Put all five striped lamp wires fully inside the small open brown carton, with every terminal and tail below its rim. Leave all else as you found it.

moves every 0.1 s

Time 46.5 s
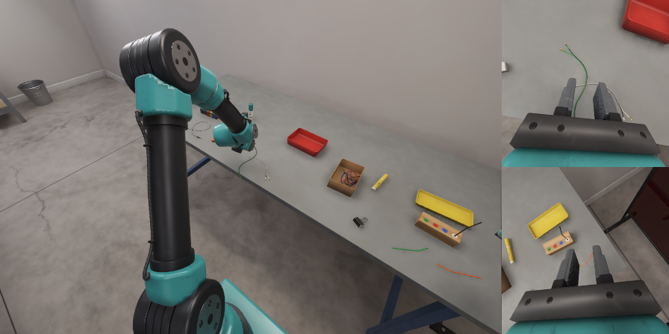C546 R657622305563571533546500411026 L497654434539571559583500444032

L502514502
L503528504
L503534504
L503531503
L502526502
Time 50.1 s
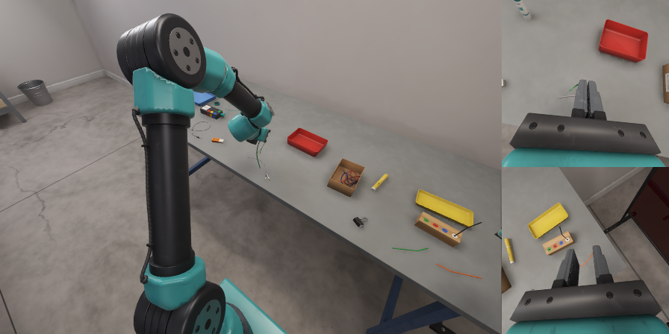C546 R657622306563571533546500411026 L513638432540564565584503446002

L544474488506501499500
L547479487504501500500
L548481487503501499500
L549484486
L550485486501501500500
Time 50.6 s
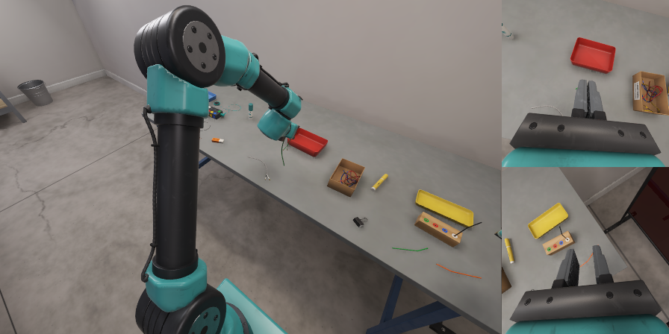C546 R657622305563571533546500411026 L541626424542558570583506445002

L550487486
L550488486499501501500
L550489486
L550489486498501501500
L551491485497502501500
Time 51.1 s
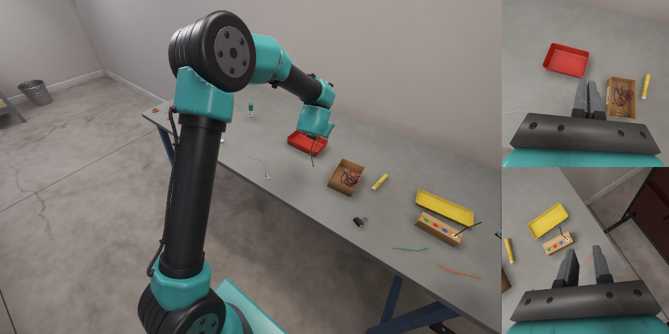C546 R657622305563571533546500411026 L568620416541561568583507444002

L550491485496502500500
L549494485495502501500
L547497486495502501500
L542500488495503501500
L536501489495503500500
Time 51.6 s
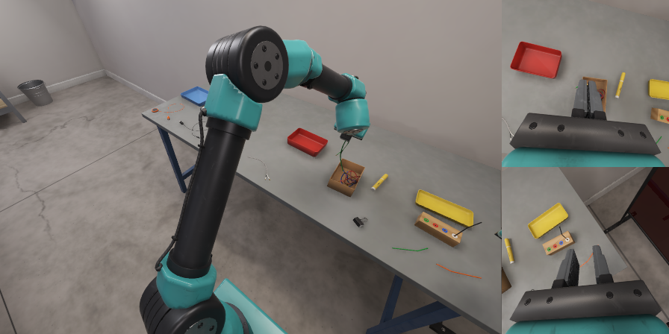C546 R657622305563571533546500411026 L593618409542567560580503440002

L530502491496502500500
L525502492497502500500
L518502494497502500500
L512500496
L507500498499501500500
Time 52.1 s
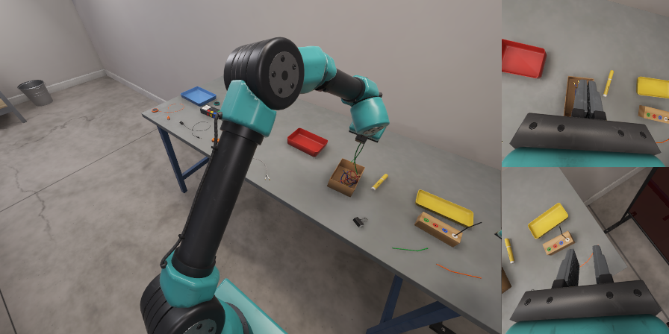C546 R657622306563571533546500411026 L603618405544571556579500438002

hold
hold
hold
hold
hold
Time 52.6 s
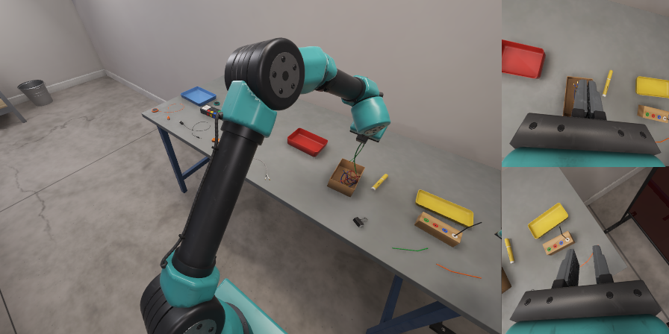C546 R657622305563571533546500411026 L604618405544571555578500438002

hold
hold
hold
hold
L500513500
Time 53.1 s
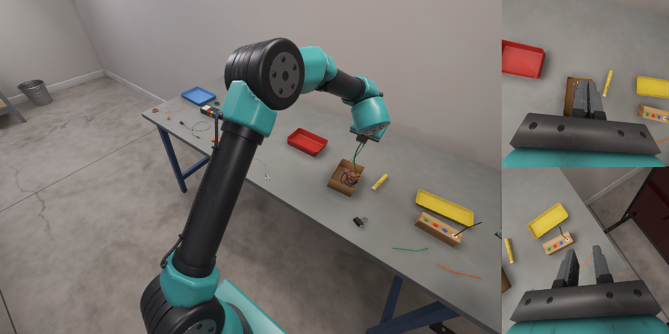C546 R657622306563571533546500411026 L604619405544571555578500438002

L500526501
L501534501
L502534501
L511531503
L520527507
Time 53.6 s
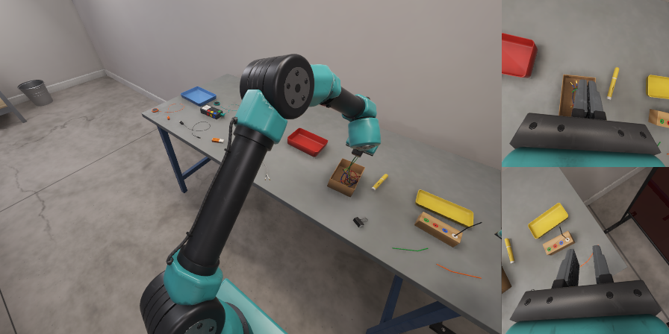C546 R657622305563571533546500411026 L607636406544571555578500438002

L517524513
L508524519
L496524521
L488526517
L484528507
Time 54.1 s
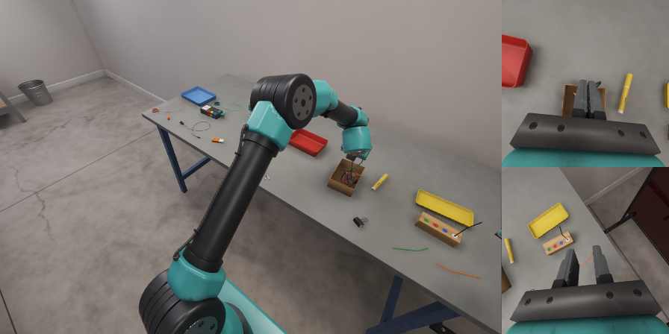C546 R657622306563571533546500411026 L608648415544571555578500438002

L487532495
L491532486
L497529480
L502522474
L504516470
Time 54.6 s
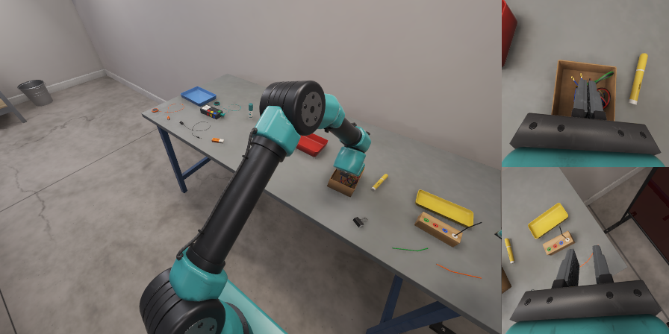C546 R657622306563571533546500411026 L605664406544571555578500438002

L494511470
L482508476
L477505491
L479504505
L487502507
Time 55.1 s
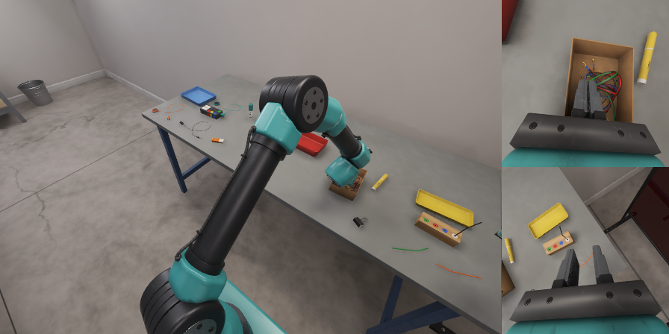C546 R657622305563571533546500411026 L597668399544571555578500438002

hold
hold
hold
L500500501500500500524
hold
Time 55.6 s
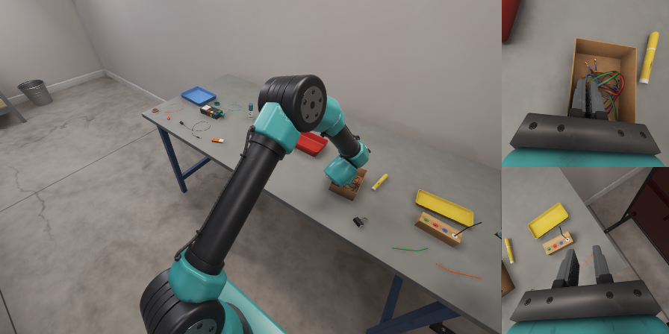C546 R657622305563571533546500411026 L596668400544571555578500438010

hold
hold
hold
hold
hold
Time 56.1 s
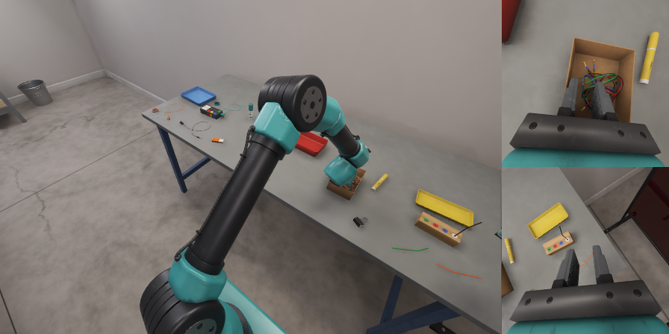C546 R657622306563571533546500411026 L596668400544571555578500438026

hold
L493488492500500500506
L487474484
L482466481
L477467483500499500500
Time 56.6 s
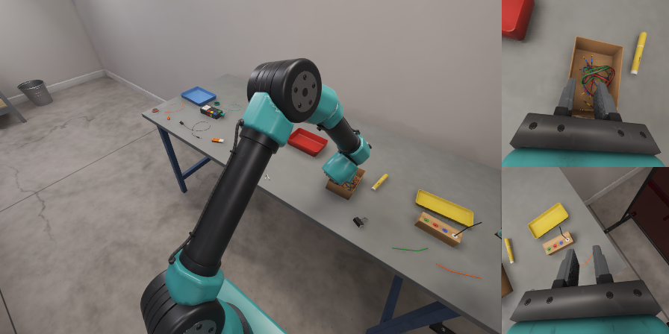C546 R657622306563571533546500411026 L589657394544571555578500438032

L467473496500493500500
L459483510500486500500
L453489520500483500500
L452492523500483501500
L450496525500482501500
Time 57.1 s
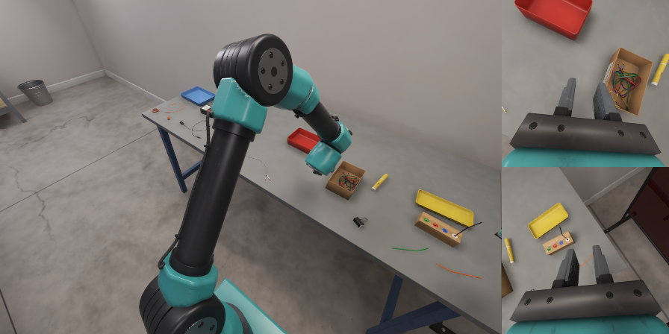C546 R657622305563571533546500411026 L569649400530571564590500457032

L451497525500482500500
L451499525500482500500
L451502524500483501500
L450505525500482500500
L451507524500483500500
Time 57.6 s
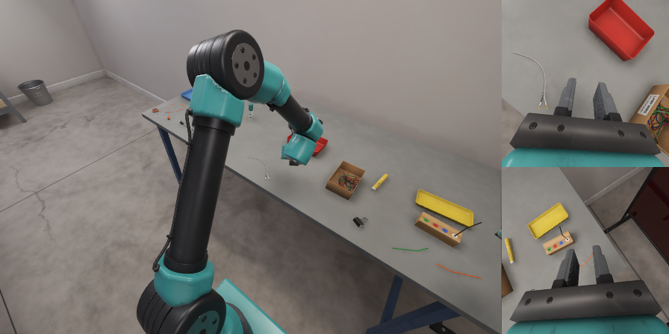C546 R657622305563571533546500411026 L539650415506571570600499492032

L452509524500483501500
L453509523500483501500
L457509521500484500500
L465507516500487500500
L480504509500493500500
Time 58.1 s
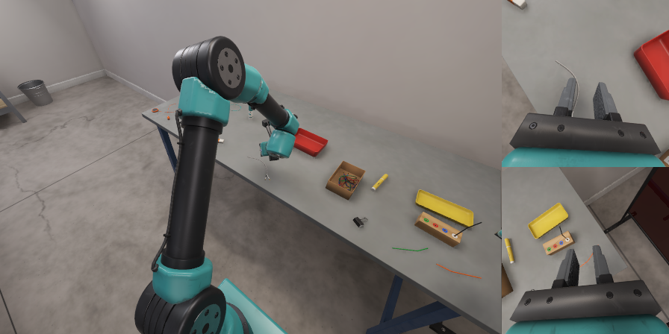C546 R657622305563571533546500411026 L518654425487571569598500518032

hold
L500500501
hold
hold
hold
L499514502
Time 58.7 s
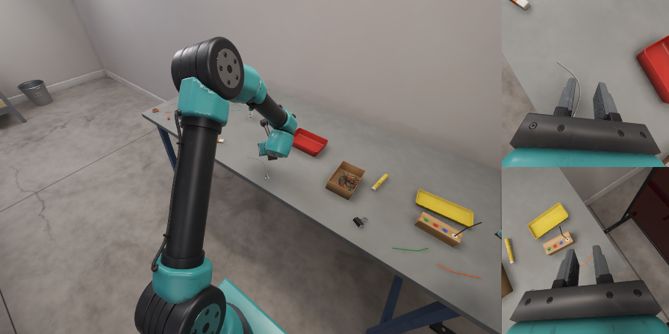C546 R657622305563571533546500411026 L516654426486571569598500520032

L498528504
L498534505
L498531505
L499526503
L500521501
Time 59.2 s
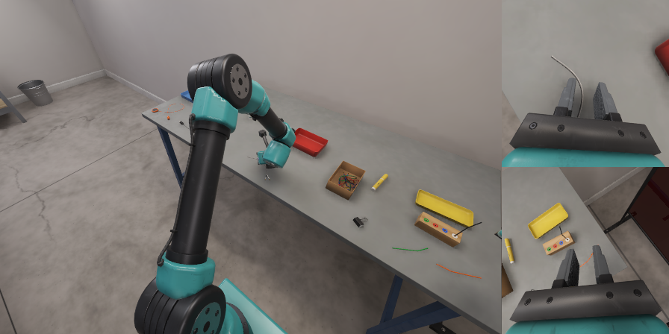C546 R657622305563571533546500411026 L516669428486571569598500520032

L500514500
L500510500
L500505500
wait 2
L500502500
L500501500
L500500500
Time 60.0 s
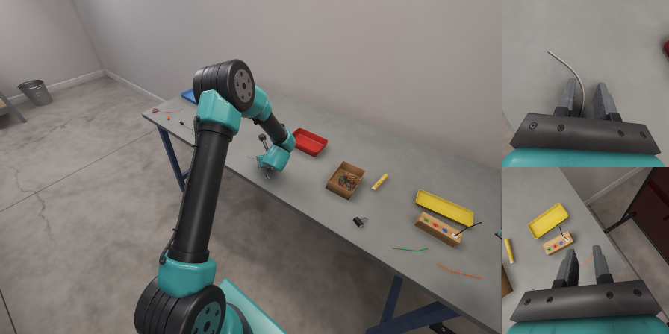C546 R657622305563571533546500411026 L516674428486571569598500520031

hold
hold
L500500500500499500474
hold
hold
hold
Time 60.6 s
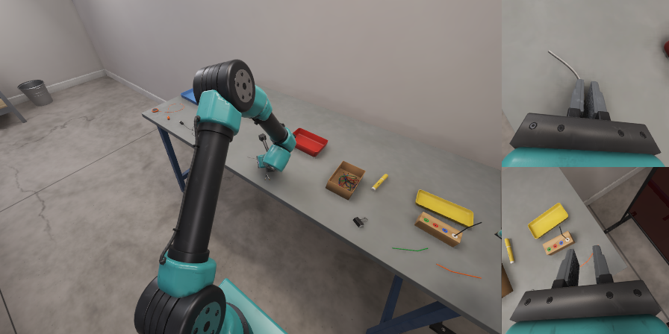C546 R657622306563571533546500411026 L516674428486571569598500521005

hold
hold
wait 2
L500497500
L500493500
L501487500
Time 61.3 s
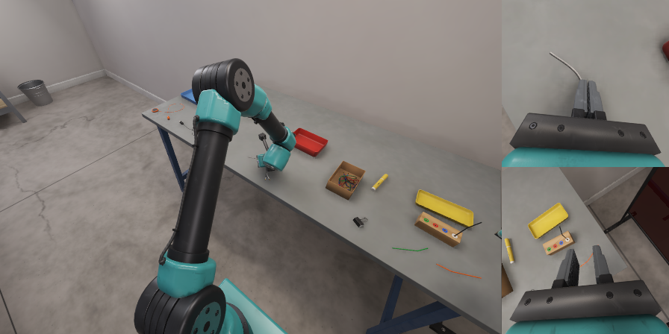C546 R657622305563571533546500411026 L516672428486571569598500521002

L502480499
L505471499
L508466498
L510463497
L510466497
